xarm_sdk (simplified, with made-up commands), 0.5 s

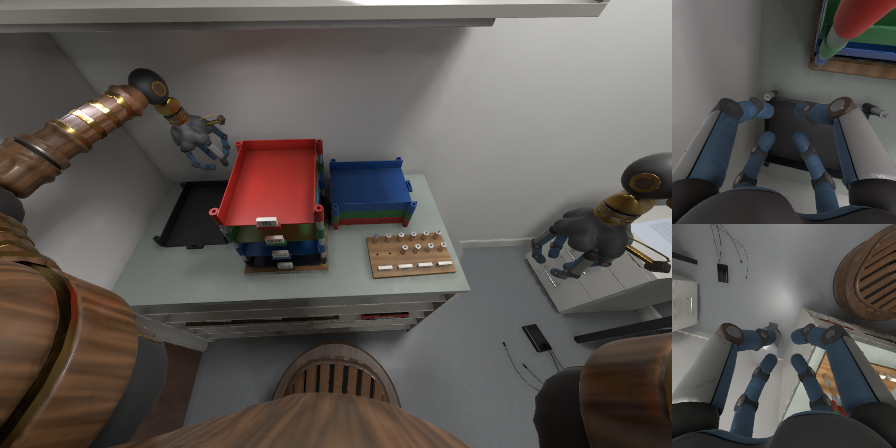R 437 -561 214, -9 -9 -99, 35 93 -12, 38, tips 0 -29 179, 28 0 179, 0 29 179, -29 0 179. L 755 509 232, 22 -14 -96, -51 -86 1, 48, tips 0 34 179, 33 0 179, 0 -33 179, -34 0 179. Base. Head 5 54. Camera 108 7 765, 59 5 -81, 9 -100 0
right.set_servo_cartesian([436.8, -561.2, 213.8, -173.1, -2.8, 159.0])
right.set_gripper_position(166)
right.move_thumb(0.0, -29.0, 178.6)
right.move_index(28.2, -0.4, 179.0)
right.move_middle(0.0, 28.7, 179.0)
right.move_ring(-28.8, -0.1, 178.9)
left.set_servo_cartesian([755.1, 509.0, 232.1, 179.6, -15.4, -30.7])
left.set_gripper_position(207)
left.move_thumb(0.0, 33.9, 179.0)
left.move_index(33.2, 0.0, 178.7)
left.move_middle(-0.3, -33.3, 178.8)
left.move_ring(-33.8, -0.3, 178.9)
base.move(0.0, 0.0, 0.0)
head.move(5.3, 53.7)

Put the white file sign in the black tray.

right.set_servo_cartesian([437.5, -561.4, 213.4, -173.1, -2.8, 159.0])
right.move_index(28.5, -0.5, 179.2)
right.move_middle(0.0, 28.7, 179.3)
right.move_ring(-28.4, 0.5, 179.2)
left.set_servo_cartesian([663.4, 480.2, 312.8, 177.2, -27.0, -27.3])
left.set_gripper_position(206)
left.move_thumb(0.0, 33.7, 179.0)
left.move_middle(-0.3, -33.5, 178.8)
left.move_ring(-34.0, -0.5, 178.8)
base.move(0.0, -0.3, 0.0)
